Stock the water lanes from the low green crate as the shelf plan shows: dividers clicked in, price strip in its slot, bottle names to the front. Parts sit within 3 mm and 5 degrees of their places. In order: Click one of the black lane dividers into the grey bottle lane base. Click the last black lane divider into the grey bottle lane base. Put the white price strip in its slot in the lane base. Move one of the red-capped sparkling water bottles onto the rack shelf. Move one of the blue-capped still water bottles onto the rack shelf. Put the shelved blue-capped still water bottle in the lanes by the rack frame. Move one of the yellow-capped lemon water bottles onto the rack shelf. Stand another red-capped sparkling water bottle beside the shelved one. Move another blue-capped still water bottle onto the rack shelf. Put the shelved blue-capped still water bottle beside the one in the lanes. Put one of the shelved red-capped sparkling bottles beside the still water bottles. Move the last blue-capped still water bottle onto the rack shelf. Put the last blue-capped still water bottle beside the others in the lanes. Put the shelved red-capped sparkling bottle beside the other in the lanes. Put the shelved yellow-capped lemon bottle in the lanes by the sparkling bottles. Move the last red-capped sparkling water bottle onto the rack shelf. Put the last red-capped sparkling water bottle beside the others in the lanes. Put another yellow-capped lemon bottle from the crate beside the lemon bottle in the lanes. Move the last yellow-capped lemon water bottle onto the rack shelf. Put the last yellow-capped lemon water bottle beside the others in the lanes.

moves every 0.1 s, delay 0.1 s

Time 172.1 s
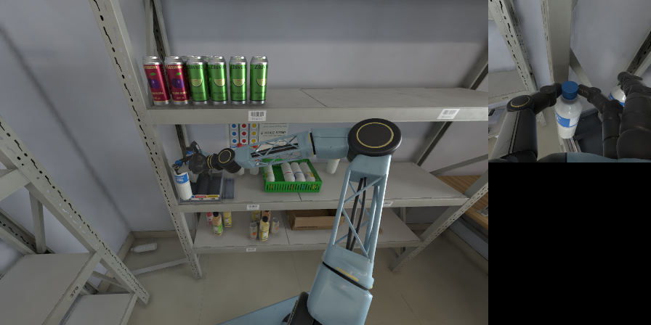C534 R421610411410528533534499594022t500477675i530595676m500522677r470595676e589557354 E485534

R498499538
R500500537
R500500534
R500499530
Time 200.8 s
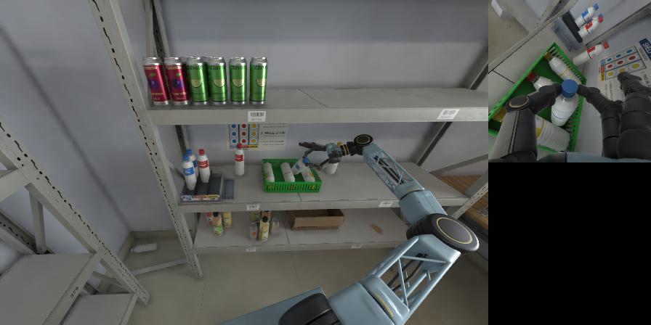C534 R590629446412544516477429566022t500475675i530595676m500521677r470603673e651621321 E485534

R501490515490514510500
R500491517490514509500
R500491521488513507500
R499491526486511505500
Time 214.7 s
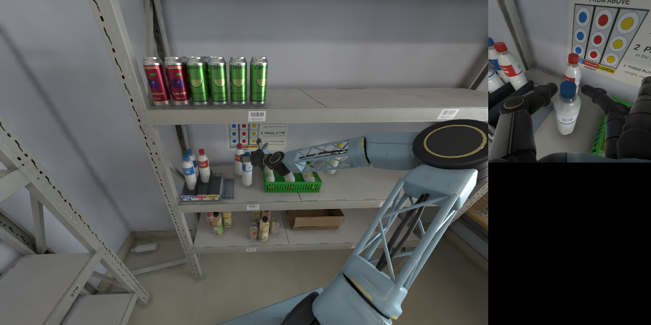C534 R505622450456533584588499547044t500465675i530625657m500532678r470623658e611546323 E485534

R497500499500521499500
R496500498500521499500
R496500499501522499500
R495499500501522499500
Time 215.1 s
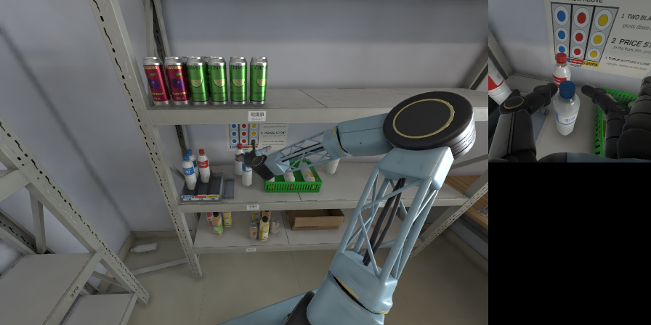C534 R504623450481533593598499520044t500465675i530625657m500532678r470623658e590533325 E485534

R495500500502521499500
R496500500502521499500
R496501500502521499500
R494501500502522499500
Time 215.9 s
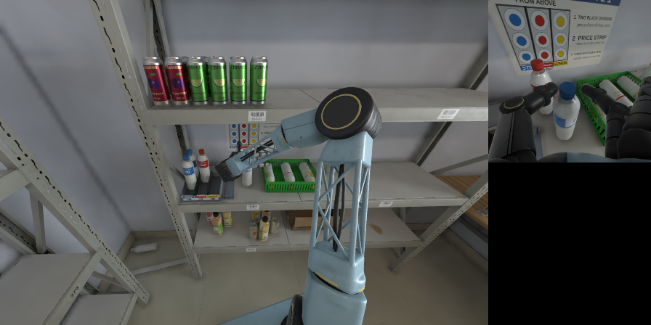C534 R503622450536527589593499463044t500465675i530625657m500532678r470623658e559533342 E485534

R495502502503521498500t500504500i500498501m500493499r500500499
R496501502502517498500t500501500i500500499m500499500r500501499
R497501501t500502500i500500499m500496499
R499501500i500502499m500501500
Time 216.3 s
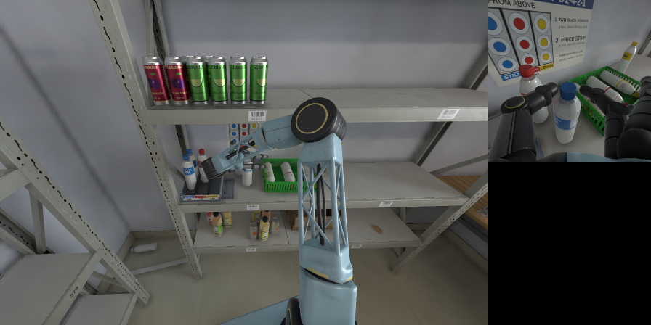C534 R502622451558523578580499441039t500467675i530623658m500529678r470621660e549541353 E485534

Ri500501500r500504496
hold
Ri500499501m500501501
Rr500504496
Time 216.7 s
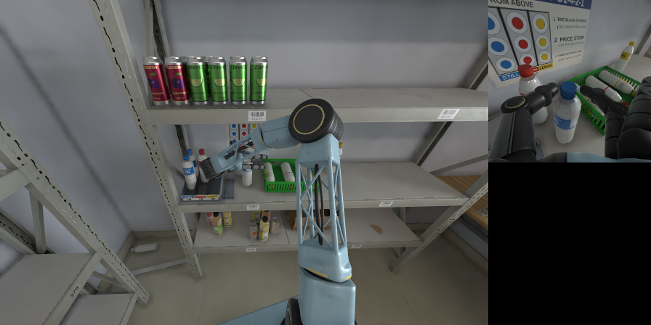C534 R502623451558523578580499440039t500467675i530624658m500530677r470621660e547542354 E485534

R501500500
hold
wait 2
R498501500
R496502500m500498500r500503497
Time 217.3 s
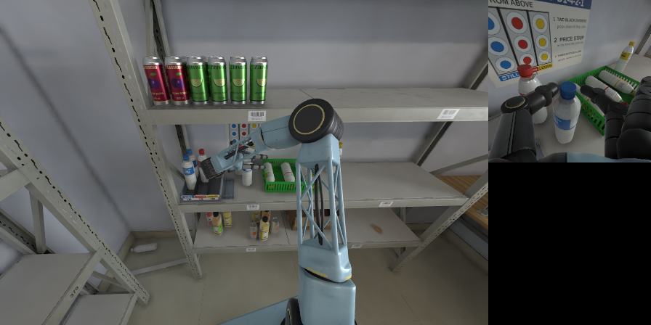C534 R502623451558523578580499440040t500467675i530624658m500530678r470621660e547542354 E485534

Rt500504501m500494500
Rt500508501m500491500
Rt500511500m500489500r500504496
Rt500511500m500494500
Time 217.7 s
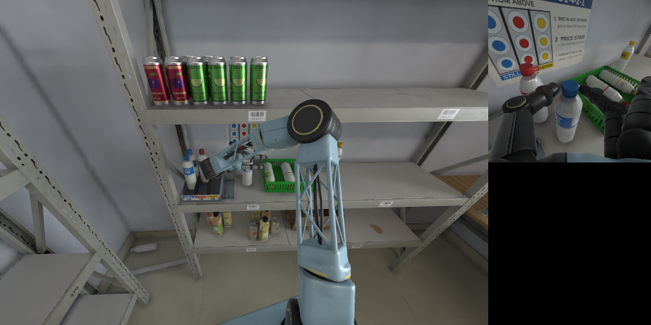C534 R501623451559523578580499440033t500470676i530624658m500526678r470620661e547543355 E485534

Rt500501499m500498499
Rt500511496i500499501m500481492r500503498
Rt500521490i500495504m500464482r500499501
Rt500530486i500491507m500454474r500495504
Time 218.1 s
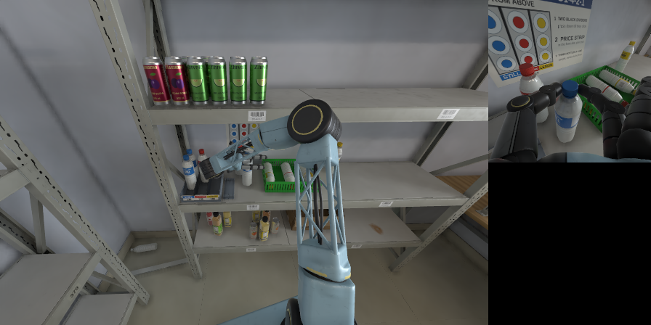C534 R501623451558523578580499440024t500475676i530624658m500523678r470621660e547543355 E485534

Rt500530486i500491507r500491507
Ri500492506m500455475r500491507
Ri500492505r500492506
Ri500492505r500494504
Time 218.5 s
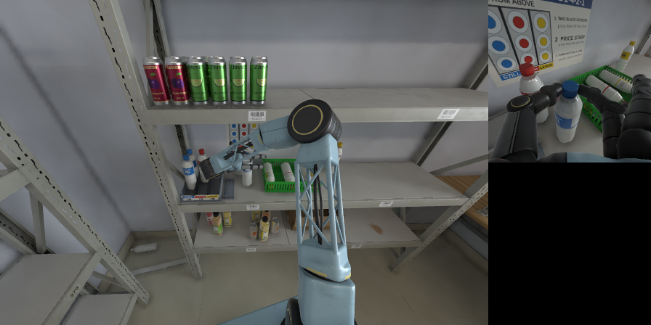C534 R501623451558523578580499440022t500476675i530613666m500522677r470613667e547543355 E485534

Ri500492505
R500498500501499500500i500492505
R500496499501497500500i500492505r500497502
R501493499500496500500i500493504r500496502
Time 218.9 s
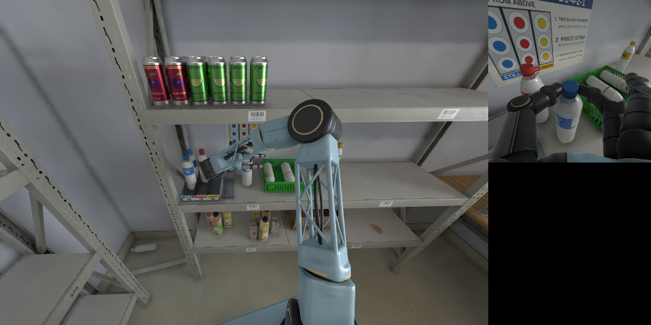C534 R501623451558522579581499441022t500476675i530604672m500522677r470608670e547543355 E485534

R502490499500494500500
R502486499500491500500
R502482498500488500500i500498501r500497502
R502480497500485500500r500496502
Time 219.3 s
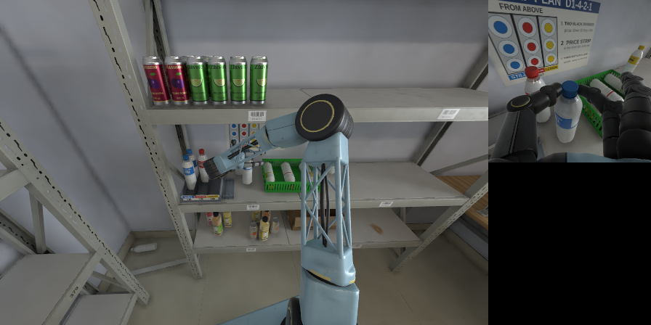C534 R501619450549522584586499450022t500476675i530598675m500522677r470603673e550539350 E485534

R502481496500483501500e524478467
R501482495500482501500e525478463
R501482494500481501500i500499500r500498501
R499484492500480500500
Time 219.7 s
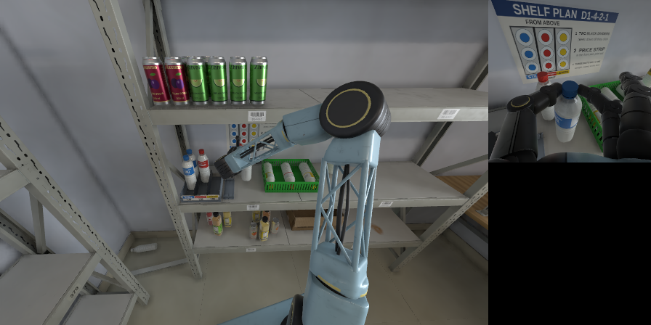C534 R501612449528522593596499471022t500476675i530597676m500522677r470599675e559530336 E485534

R498487490499480500500
R497491488499480500500i500498500r500498500
R496492487500481501500e514486463
R496494486500481501500e515490468
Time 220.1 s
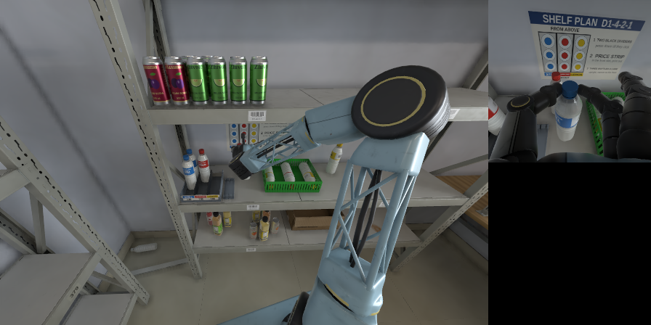C534 R499608445502523597600498498022t500476675i530595676m500522677r470597676e566522320 E485534

R494496485499481500500r500498501e521495475
R494497484499481500500e530501481
R494498484499482501500e537507486
R492498482499481501500e544513490
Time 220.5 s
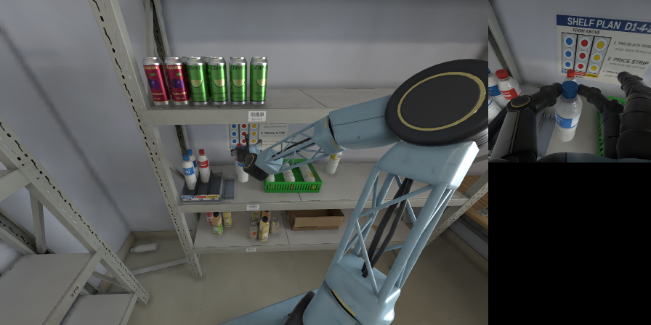C534 R496607439478525594597498524022t500476675i530594676m500522677r470595676e574519309 E485534

R491497480500480500500e552519493
R490496478500480500500e557525496
R488496475500480501500e559531498
R485496472500480501500e557534500
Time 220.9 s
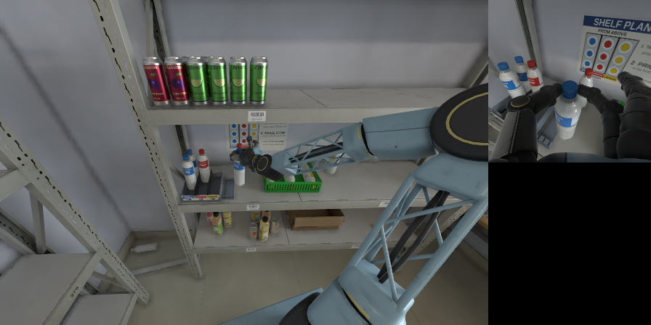C534 R492607430454526585588498548022t500476675i530594676m500522677r470594676e592525305 E485534

R483496469500480501500
R480495468500481500500
R476496468499483500500
R471496468499484501500
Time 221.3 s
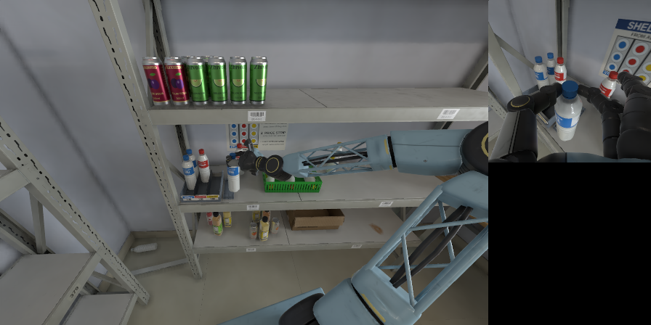C534 R484606417434527570572498569022t500476675i530594676m500522677r470594676e611537305 E485534

R466497468500486501500
R462498472500488501500
R456499476500490500500
R452501481500493500500
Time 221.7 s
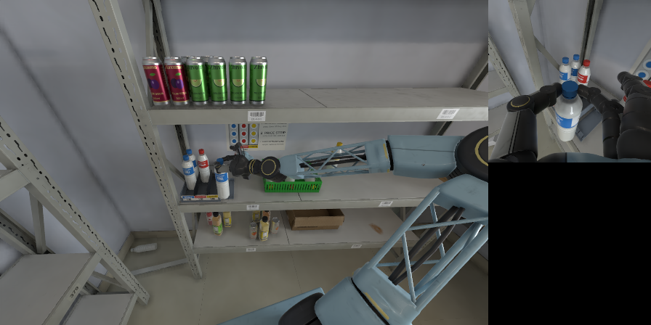C534 R469606405423527557559498581022t500476675i530594676m500522677r470594676e616543310 E485534

R450502485500495500500
R448502489500496500500
R449503494500497500500
R451502498500498500500
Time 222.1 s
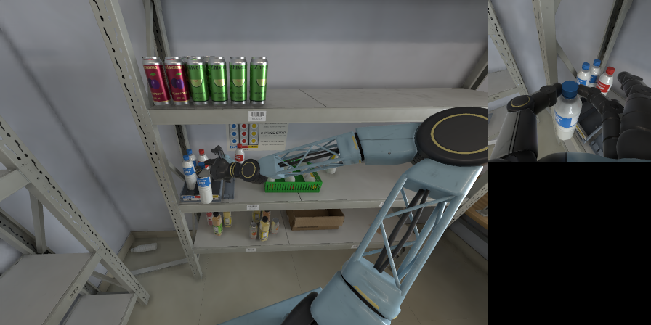C534 R448607399419527552553498585022t500476675i530594676m500522677r470594676e603539321 E485534

R454503502500498500500e457492525
R458503506e460495523
R465503511500499500500e466499522
R471502516500499500500e472502521
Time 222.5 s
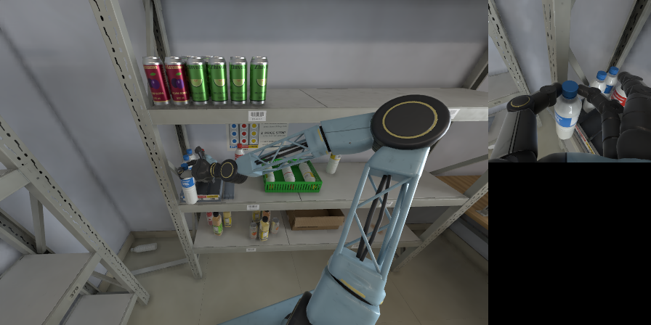C534 R430609400417527549551499586022t500476675i530594676m500522677r470594676e586536333 E485534

R479501521
R485501525
R491501527500500500500
R495501527
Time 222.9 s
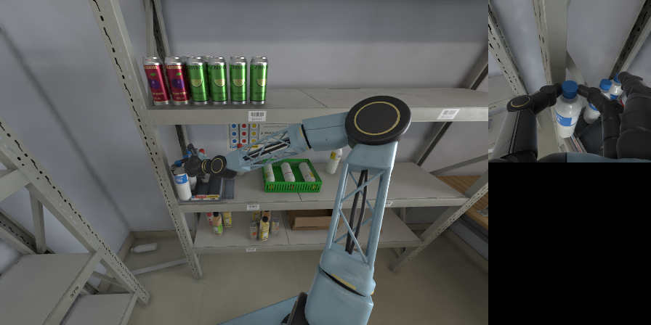C534 R421610409417527548550499587022t500476675i530594676m500522677r470594676e577538341 E485534

R498500527
R499499524
R500499519
R501499513
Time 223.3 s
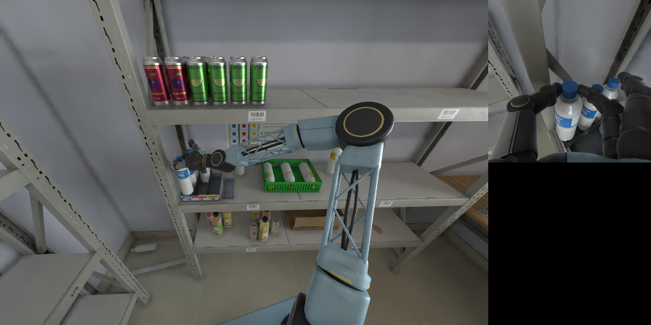C534 R420610420417528548550499587022t500476675i530594676m500522677r470594676e575543348 E485534

R501499509
R500499506
R500499503
hold
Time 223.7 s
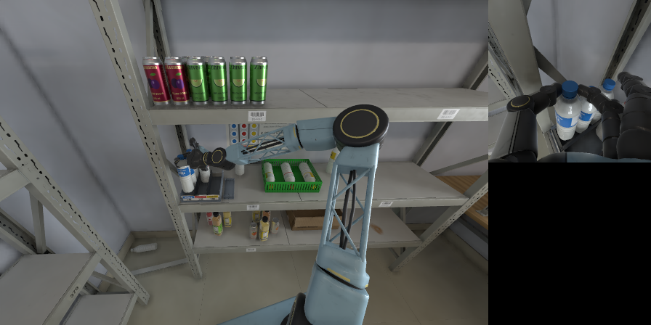C534 R420611424417527548550499587022t500476675i530594676m500522677r470594676e576546350 E485534

hold
hold
R501506500
R502513500
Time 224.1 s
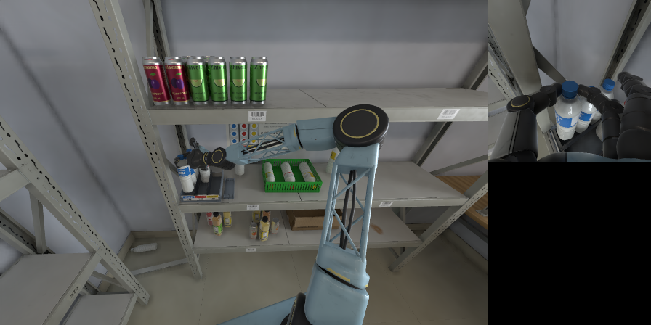C534 R420611424417527548550499587022t500476675i530594676m500522677r470594676e575546350 E485534

R502518500
R502517500
R502514499
R502512500500499500500
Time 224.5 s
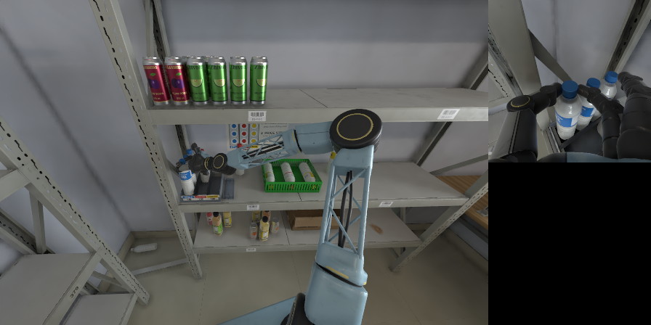C534 R420618424417527548550499587022t500476675i530594676m500522677r470594676e576550354 E485534

R502510500
R501508500
R501505499
hold
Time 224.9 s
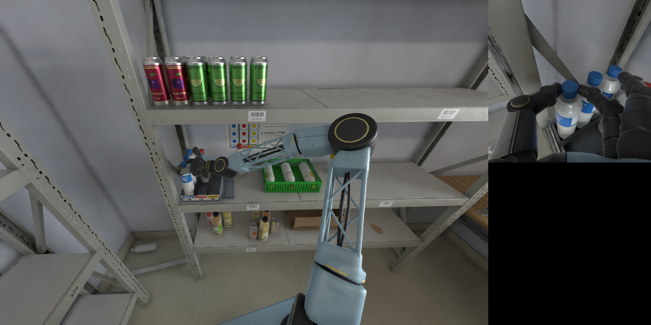C534 R421622424416527548549499587022t500476675i530594676m500522677r470594676e577553357 E485534

R501501500
hold
hold
R499501501
R497502502t500522490m500465483
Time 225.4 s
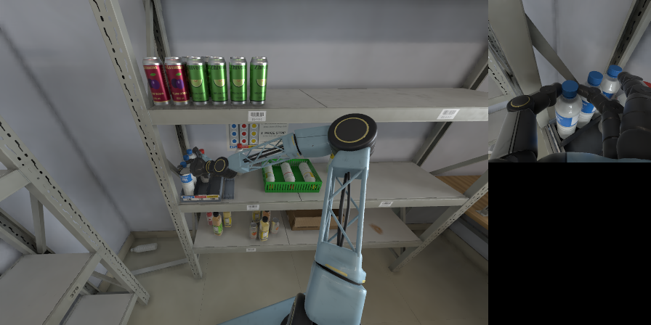C534 R421622424416527548549499587022t500476675i530594676m500522677r470594676e577554357 E485534

R497502502t500508497m500487496
Rt500499500m500500501
Rm500501500
hold
Rt500500499m500500499
Rt500497500i500502499m500502500r500502499
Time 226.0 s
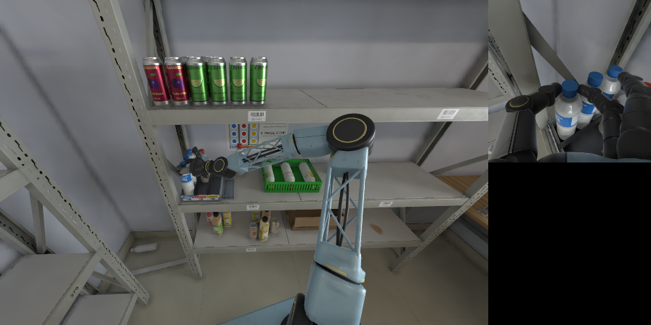C534 R420622425416527548549499587027t500474676i530594676m500524678r470594676e576554358 E485534

Rt500494500i500511495m500506500r500511494
Rt500493500i500520489m500506500r500517491
Rm500504500r500517490
R501497499t500498500i500516489r500516489
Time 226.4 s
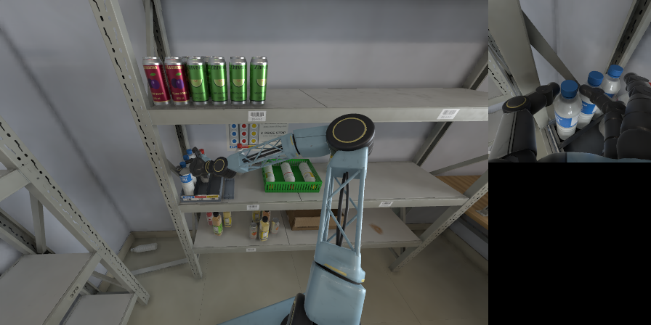C534 R420622425416527548549499587037t500469675i530607669m500529678r470606670e576554358 E485534

R504481498i500512491r500514489
R509464498500501500500i500510493m500501500r500511492
R519462505499506499500i500507495
R527472513498511497500r500503497
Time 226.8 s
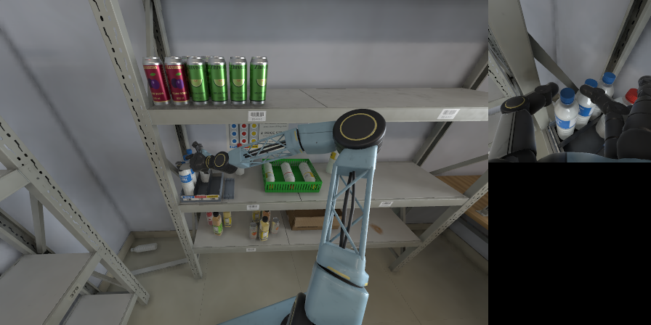C534 R422613424417527549550499586039t500467675i530623659m500530678r470623659e578549353 E485534

R533485522497515496500r500501499e484459457
R537493526497517496500e479463460
R542497530498517496500e480470467
R544498532498515497500i500501499r500504496e486477474
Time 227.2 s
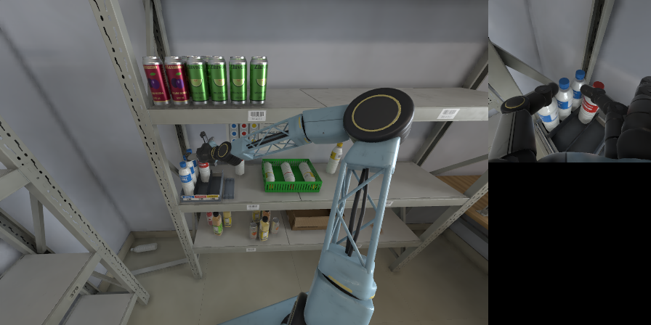C534 R434608432428533561565500576040t500467675i530624658m500530678r470622660e573533337 E485534

R547500534499511498500
R548501535500507499500
R548502535r500504496
R547502535501501501500i500502498
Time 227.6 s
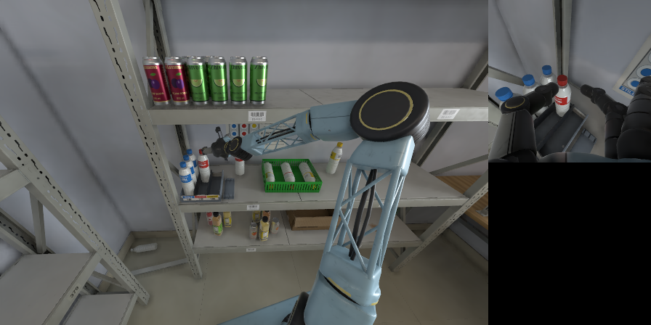C534 R456607447440535572576499565040t500467675i530623658m500530678r470622660e573529330 E485534

R546502535
R547502535502501501500
R547502534502500501500
R547502534
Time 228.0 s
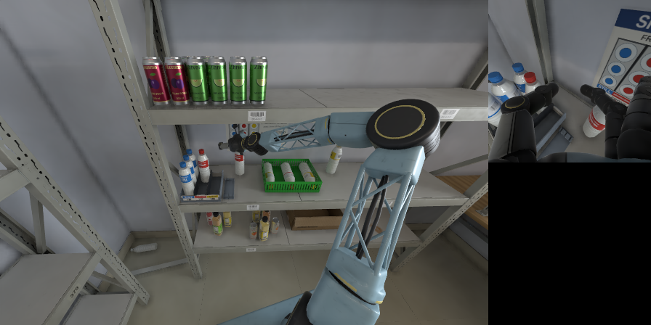C534 R475608462440534573577498564040t500468675i530623659m500530678r470622660e588539335 E485534

R548502535501500502500
R544502532502501502500
R530502522
hold
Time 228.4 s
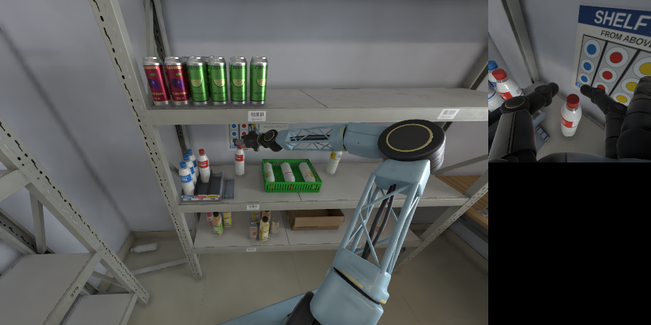C534 R494609475440531573577499564040t500468675i530623659m500530678r470622660e603552338 E485534

hold
R498499499500500500500
hold
hold
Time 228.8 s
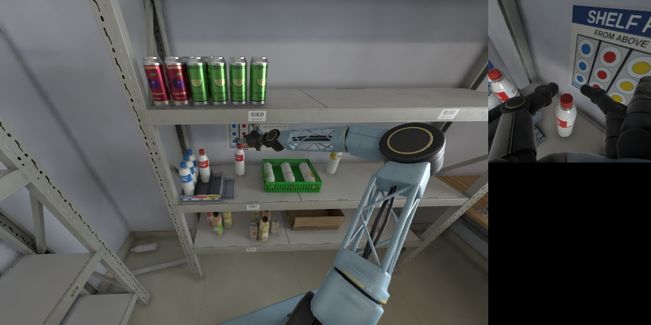C534 R495609476439531573577499564040t500468675i530623659m500531678r470622660e605554339 E485534

hold
hold
R498509501501500501500
R496519501503500502500
R495526503503500503500
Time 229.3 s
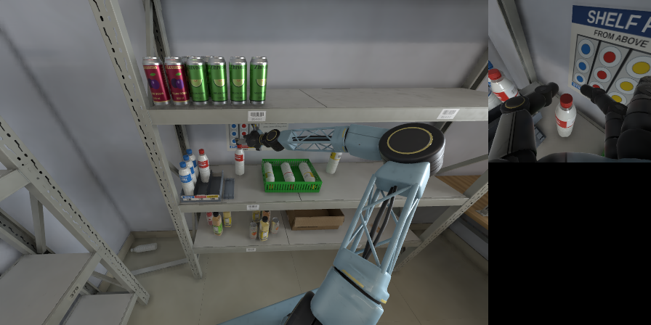C534 R495609476439531573577499564040t500468675i530623659m500531678r470622660e606555340 E485534

R495525502503500503500
R495524502503500503500
R495523502503500503500
R497515502
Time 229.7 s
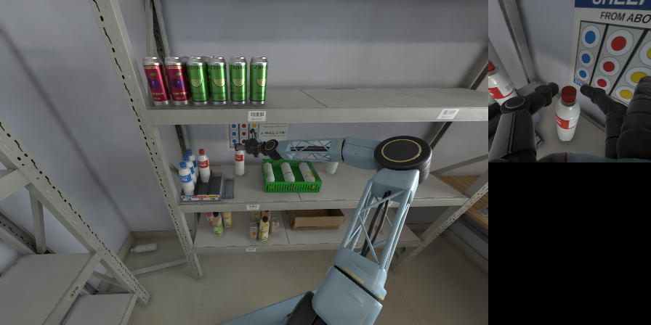C534 R493619478438525575577499564040t500468675i530623659m500531678r470622660e612568346 E485534

hold
R500500499
Rt500501500i500502498m500498500r500503497
Rt500504500m500495500
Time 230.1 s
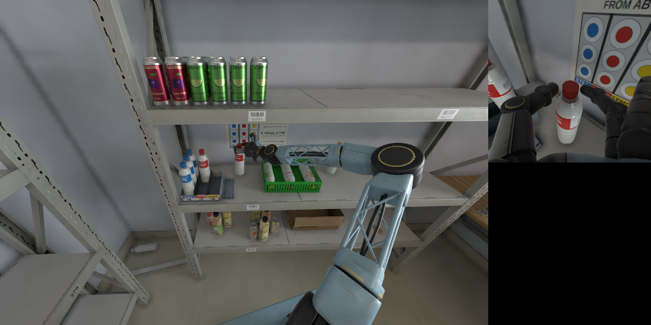C534 R492623478438522575577499564040t500468675i530623659m500531678r470622660e613573349 E485534

Rt500508500m500492500
Rt500510500m500489500
Rt500511500m500490500
Rt500504498i500501499m500490496r500502498
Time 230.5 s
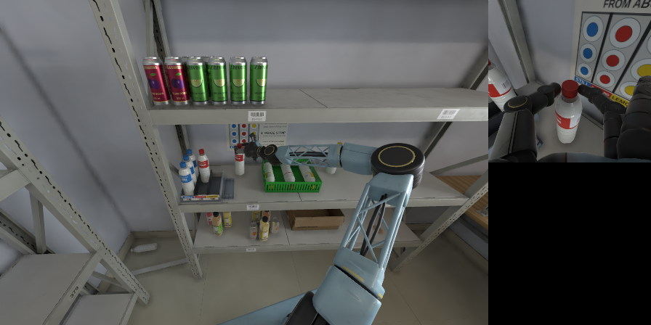C534 R492623478438522575577499564030t500472675i530622660m500525678r470621660e613573349 E485534

Rt500514494i500499501m500474488r500499500
Rt500524488i500495504m500459477r500496503
Rt500527487i500492506m500458477r500494505
Rt500529487i500491507m500457477r500495504
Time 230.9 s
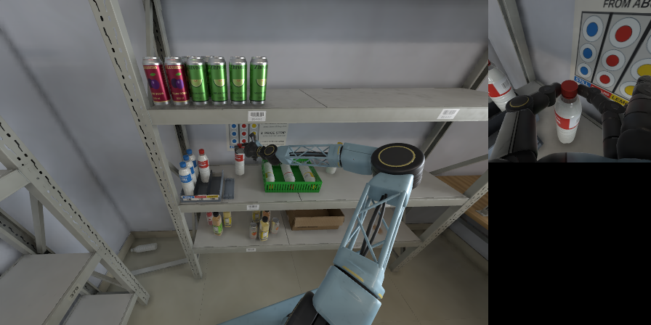C534 R492623478438523575577499564023t500475675i530620661m500521677r470616664e613573349 E485534

Ri500492506r500496503
Ri500492505r500497502
Ri500496503r500497502
R500499499i500497502
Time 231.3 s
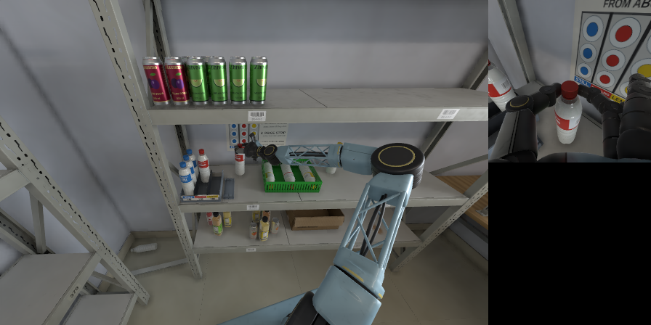C534 R492623478438523575577499564022t500476674i530610669m500521677r470610669e613573349 E485534

R500497499i500496502r500498501
R500495500i500499501
R500493500i500499501r500498501
R500490499i500498501r500496502
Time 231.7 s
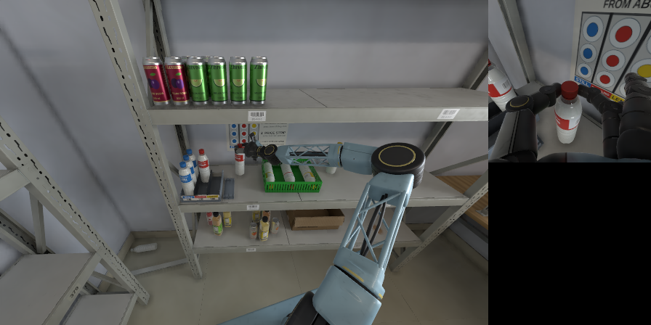C534 R492623478438523575577499564022t500476674i530605672m500521677r470607671e613573348 E485534

R501488497501499501500i500499500r500496502
R501485496502498502500i500502499r500496502
R501485494503497503500r500496502
R501485491503496503500r500496502
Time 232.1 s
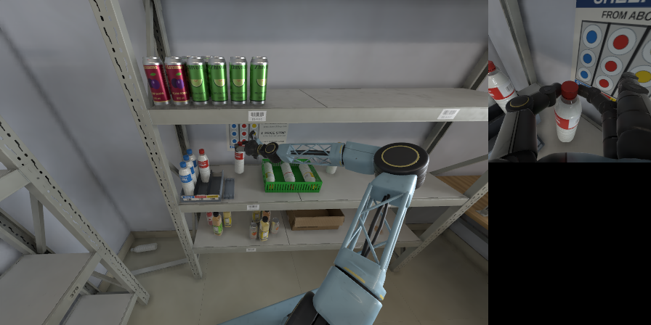C534 R492619477437521575576499565022t500476674i530601675m500521677r470603673e615573347 E485534

R501487485504494504500
R501489479505492506500r500496502
R502492474506490507500
R502492470505489507500
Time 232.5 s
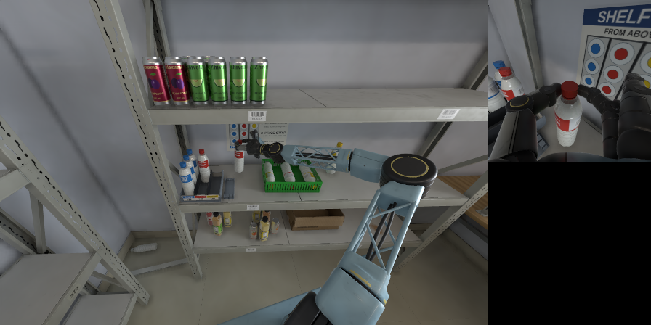C534 R492614471430514570571500570022t500476674i530606672m500521677r470599675e624583345 E485534

R502493463505487506500
R501494457504486505500
R500495453503487505500
R497494451502488504500
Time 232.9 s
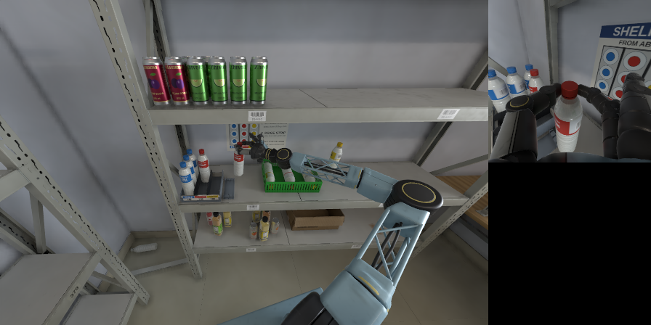C534 R493611457419504559559500581021t500476674i530606671m500521677r470597676e637606341 E485534

R493493449502488503500
R491493448501489501500
R486494447500491501500
R481493448500492501500
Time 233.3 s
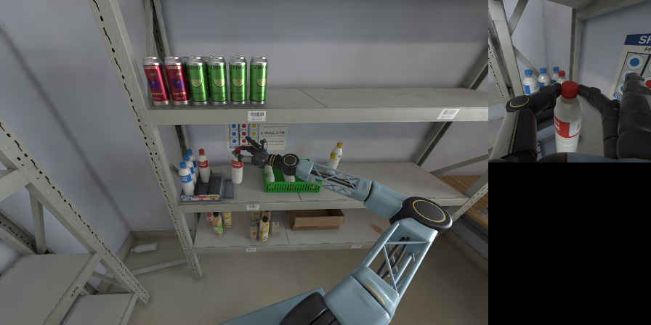C534 R491609436411500546546500589021t500476674i530606671m500521677r470597676e643616334 E485534

R476495451500494500500
R473495455500495500500
R468496458500496500500
R464497464
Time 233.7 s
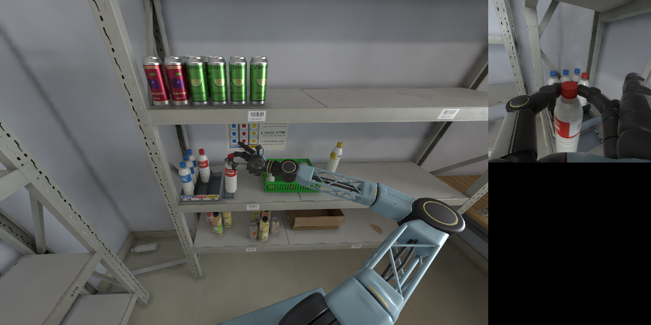C534 R482607416408500539539500592021t500476674i530606671m500521677r470597676e645613330 E485534

R459499470500498500500
R456501476
R455503484500498499500
R456503489500499498500e467468528
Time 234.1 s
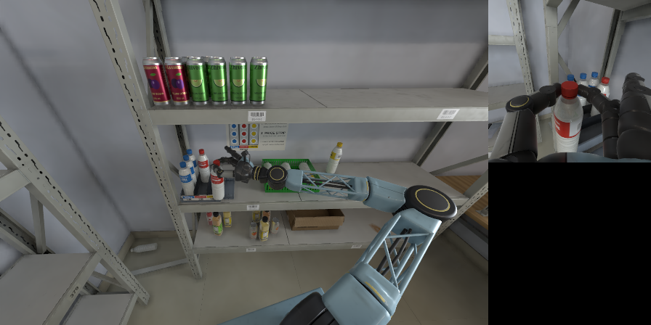C534 R468607404407500536536500593021t500476674i530606671m500521677r470597676e638604338 E485534

R459502496499499497500
R461502501498500495500
R468502510498500493500
R475501515498500492500
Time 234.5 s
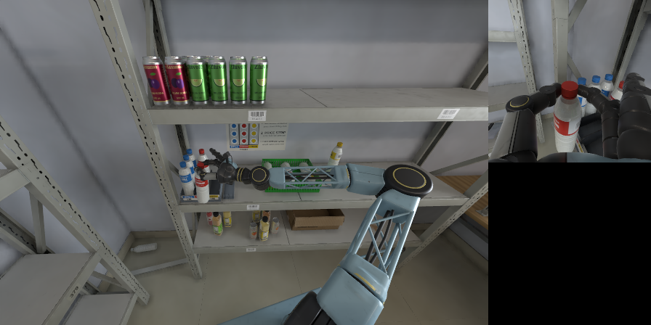C534 R448609401406505535535500594021t500476675i530606671m500521677r470597676e624590349 E485534

R483501520497500491500
R488500524497501490500
R492498528498501491500
R496498532498500493500
